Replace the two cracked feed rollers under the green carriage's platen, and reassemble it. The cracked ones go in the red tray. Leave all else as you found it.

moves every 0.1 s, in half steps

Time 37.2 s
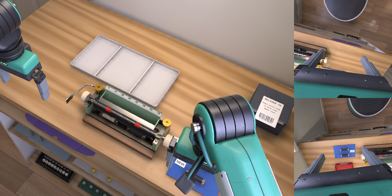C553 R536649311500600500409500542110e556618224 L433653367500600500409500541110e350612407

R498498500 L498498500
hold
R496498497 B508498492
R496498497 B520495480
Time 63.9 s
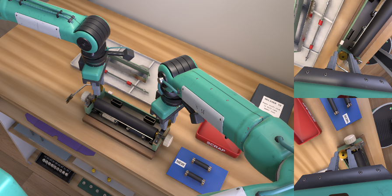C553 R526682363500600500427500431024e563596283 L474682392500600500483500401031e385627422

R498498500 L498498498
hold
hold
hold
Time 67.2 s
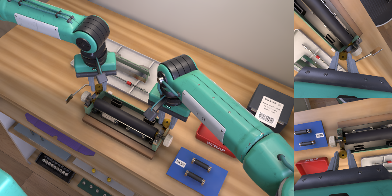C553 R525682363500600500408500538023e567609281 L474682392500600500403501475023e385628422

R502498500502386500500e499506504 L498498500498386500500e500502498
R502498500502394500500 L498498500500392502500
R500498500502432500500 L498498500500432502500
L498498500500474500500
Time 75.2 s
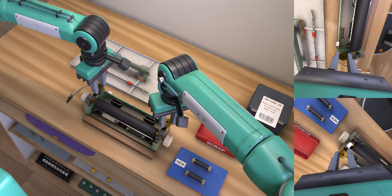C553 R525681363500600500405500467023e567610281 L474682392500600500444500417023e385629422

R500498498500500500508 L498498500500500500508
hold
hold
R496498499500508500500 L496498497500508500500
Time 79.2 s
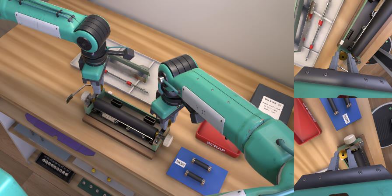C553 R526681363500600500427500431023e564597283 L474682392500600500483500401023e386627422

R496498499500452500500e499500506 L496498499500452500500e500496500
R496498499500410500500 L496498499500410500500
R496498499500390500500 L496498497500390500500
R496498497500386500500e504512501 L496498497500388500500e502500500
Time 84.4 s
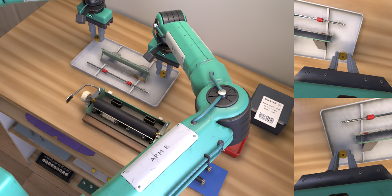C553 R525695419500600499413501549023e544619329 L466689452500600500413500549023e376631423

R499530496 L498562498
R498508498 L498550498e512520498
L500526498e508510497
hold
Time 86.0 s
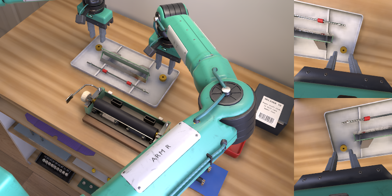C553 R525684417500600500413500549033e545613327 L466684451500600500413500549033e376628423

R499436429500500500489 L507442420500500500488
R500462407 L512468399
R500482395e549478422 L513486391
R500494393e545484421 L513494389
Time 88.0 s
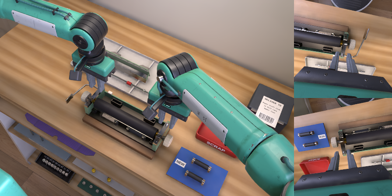C553 R525678361500600500413500549022e567607280 L473679390500600500413500549021e385627422

R496538499500502498500 L498536500
R498528500 L496528497
L496512497
hold
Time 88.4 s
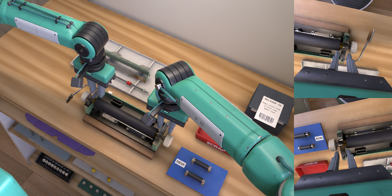C553 R525685361501600500413501550022e567609281 L473685390500600500413500549021e385630422

L498498500
R496498499500500500478 L498498500500500500478
hold
hold
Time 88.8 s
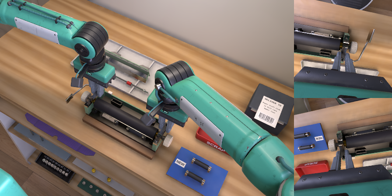C553 R524685361500600500413501550012e567609281 L473685390500600500413500549012e385630422

hold
R498490498 L498490500
R498474498 L498476500
R498460500e496478499 L498460498
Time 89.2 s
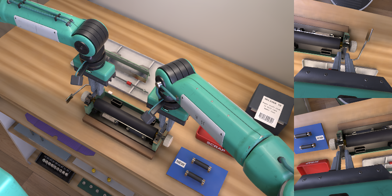C553 R524682361500600500413500550012e567609281 L473683390500600500413500549012e385629422

R498452500 L498452498
R498456518 L494458515
R495472552 L486470545
R491488584 L478484572
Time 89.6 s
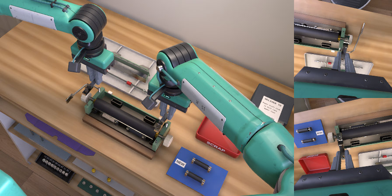C553 R524675368500600500413500550012e565604284 L471675396500600500413500549012e383625422

R489504599 L474500591e461498507
R488510601 L473508597e459502507
R488512601 L473508597e463504505
R490514602 L473508595e467506504
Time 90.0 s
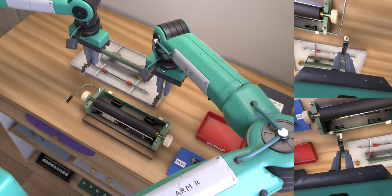C553 R522677390500600499413501550012e559605303 L466677417500600500413500549012e374625424

R490518602 L473510595e473504504
R492530588 L473514595
R493546566 L475518594
R497562540502500500500 L479530580
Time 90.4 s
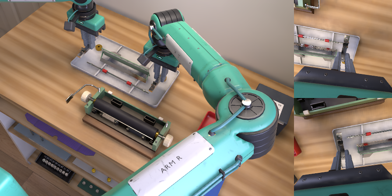C553 R521685407500600499413501550012e551610319 L461680437500600499413501549012e369627424

R500570516 L484544556
R500568502e491536519 L490558533
R498558498e492528515 L496564514
R498540498 L498564502
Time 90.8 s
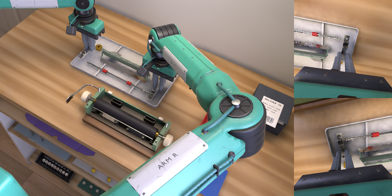C553 R521699408500600500413500550012e549617323 L459693444500600500413500549012e368632424

R500518498 L498556498
L498538498
L500516498
hold
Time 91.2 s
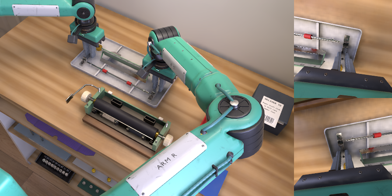C553 R521700408500600500413500550012e549618323 L459700444500600500413500549012e368637424

hold
R500504498500500500510 L500502498500500500510
hold
R500500498
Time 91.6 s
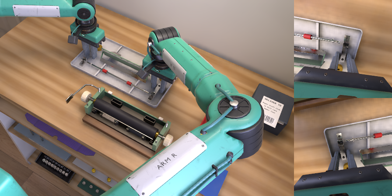C553 R521700408500600500413500550022e549619323 L459701444500600500413500549022e368637424

hold
R500484498 L498482498e502488500
R500456498 L498454498e502474502
R500424498 L500424498e502466502
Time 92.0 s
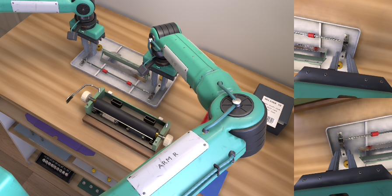C553 R521695408500600500413500550022e549616323 L459695444500600500413500549022e368634424

R501404494 L501404494e506456503
R509402479500510500500 L509402477500512500500
R524416455500530500500 L523418449500532500500
R540440431500550500497 L539446422500548500524
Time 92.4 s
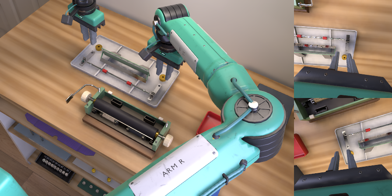C553 R523678404500600500419500558022e552607316 L461678439500600500418500558022e369626424

R550468414500562500500 L547474405500556500500
R555484406498568500500e542482413 L548492397500560500500
R555488406498568500500e539486408 L546498399500560500500
R553488404500568500500e535492406 L546496399500562500500
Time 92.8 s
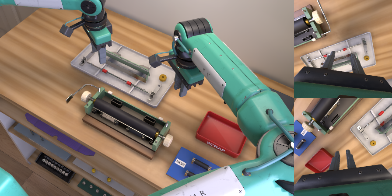C553 R536672383500600500460500592019e561602297 L473675416500600500455500589046e378624423

R553490404500568500500e529496407 L546496399500560500500
R555488404498568500500 L548496399500560500500
R553488406498566500500 L546496401498560500500
R553490406498568500500 L546496401498560500500e569500479
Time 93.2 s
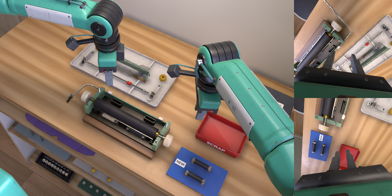C553 R548671363500600500509500600019e567602275 L483674395500600500498500600046e392625420

R553490406498568500500 L546496401500560500500e574496474
R545490417500560500500 L546498399500562498500
R535492434500546500500 L546502401500562498500
R522492459498530500500 L535514422500550500500
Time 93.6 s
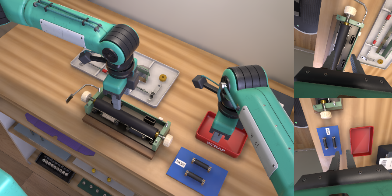C553 R557669346500600501547500588019e568605255 L493674374500600501542499591046e407624414

R508496483498514500500 L518534454500528500500
R498498498 L507536481498510500500
hold
L498502498
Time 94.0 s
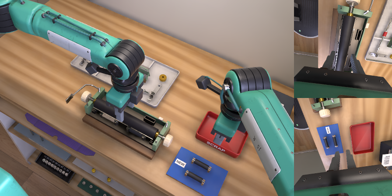C553 R558669346500600500550500587019e568606253 L495680370500600500549500587046e412628411

hold
hold
L496518499e500506500
L496538499e500512500
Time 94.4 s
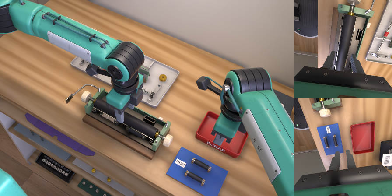C553 R558669345500600500550500587019e568606253 L495683370500600500549500587046e412628411

Re499498504 L496544499e502522500
L498538500
L498522498
L496508497
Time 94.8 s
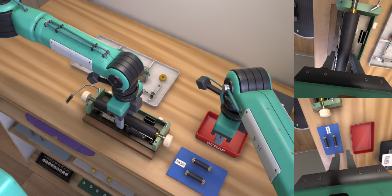C553 R558669345500600500550500587019e568606253 L495690370500600500549500587046e412632411

hold
L498498500500500498460
L498498500500500498460
L498498500500500500464
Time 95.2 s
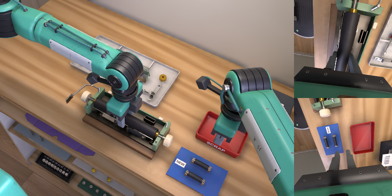C553 R558669345500600500550500587019e568606253 L495690370500600500549500587035e411632411

hold
L498496500
L496482499
L496464499
L498446500
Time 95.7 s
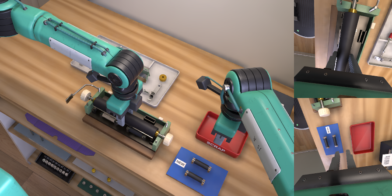C553 R558669346500600500550500587019e568606253 L495687370500600500549500587035e411631411

R492496499 L498434502
R475498507 L494426517
R451500516 L489430539
R426502524 L483454570
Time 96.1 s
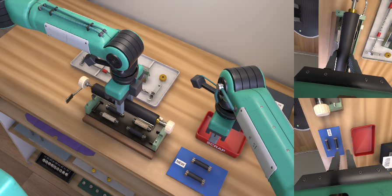C553 R553669347500600500550500587019e568605256 L494673373500600500549500587035e410624413

R409504530 L479480596e457486520
R403506533e493478568 L475494608
R403506533e490474573 L476496606
R403504531e488476577 L476496604
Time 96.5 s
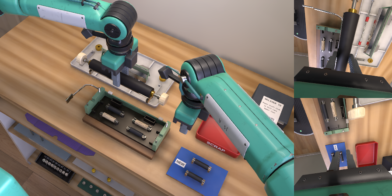C553 R537671353500600500550500587019e567600269 L491671392500600499549501587035e399622417

R403506529500500500500 L476498604
R403504531 L478496606
R403504533 L478496604
R403506533e470484589 L480494586
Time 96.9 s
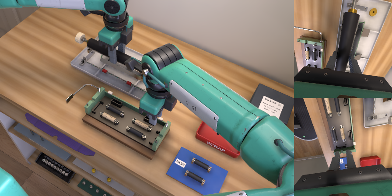C553 R514672362500600500550500587019e563597286 L486671418500600499549501587035e393623420

R403504531e466484588 L484494562
R403504531e462488588 L490494531
R405508532e458494587
R411522529e456504585
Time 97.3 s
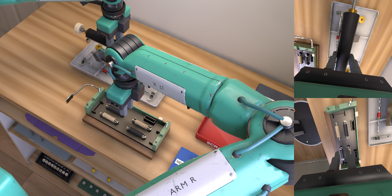C553 R494674369500600500550500587019e555594304 L484671426500600500549500587035e391623420

R424538524e462514576
R454546514
R481546504
R496526499
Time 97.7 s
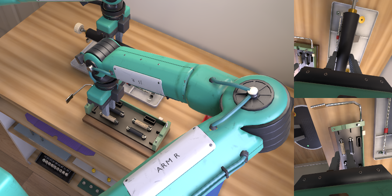C553 R483683373500600500550500587019e549597316 L484671426500600500549500587035e391623420

R501508496
hold
hold
hold
hold
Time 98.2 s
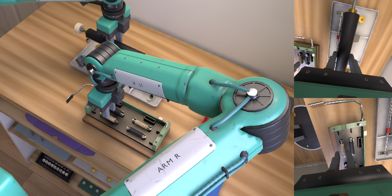C553 R483685373500600500550500587019e550598316 L484671426500600500549500587035e391623420

L500494498
hold
hold
hold
R498514500 L498496498
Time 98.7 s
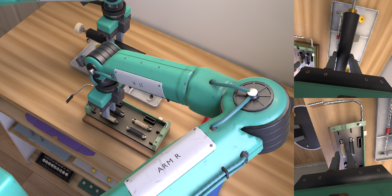C553 R483685373500600500550500587019e550598316 L484671426500600500549500587035e391623420

R496530499
R496538497
R496534497
R498520498
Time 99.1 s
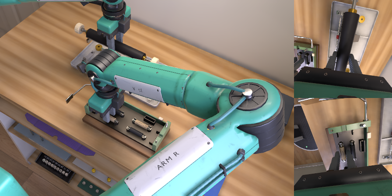C553 R483692373500600500550500587019e549602318 L484671426500600500549500587035e391623420

hold
hold
R498498498500500500481
R498498498
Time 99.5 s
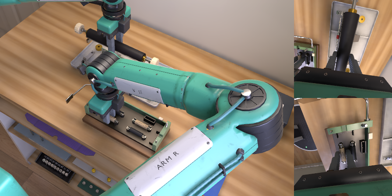C553 R483693373500600500550500587016e549603318 L484671426500600500549500587035e391623420

hold
hold
R498494498
R498480498
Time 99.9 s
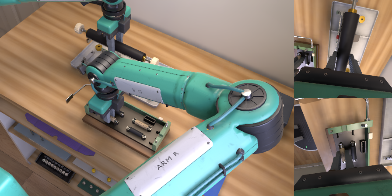C553 R483692373500600500550500587013e549602318 L484671426500600500549500587035e391623420

R500460498
R504438499e500466484
R512426498
R545444498
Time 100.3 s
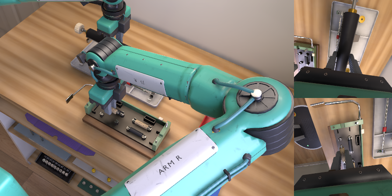C553 R485679372500600500550500587013e550596314 L484671426500600500549500587035e391623420

R579472494
R602490493
R606498494
R606502494e533514438
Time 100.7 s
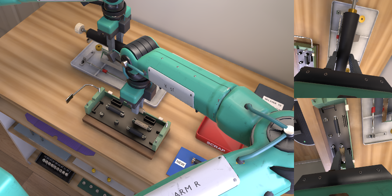C553 R507678372499600500550501587013e558598300 L484671426500600500549500587035e391623420

R606502494e526512445
R605500496e523514447
R606500494e521518452
R606500494e518518456
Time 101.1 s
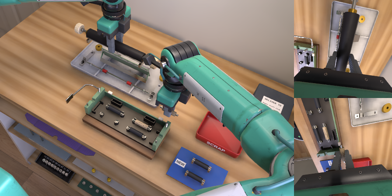C553 R530678370499600500550501587013e564601288 L484671426500600500549500587035e391623420

R606502494e515518462
R606502494e513518465
R605500496e509516475
R603500496e507514481
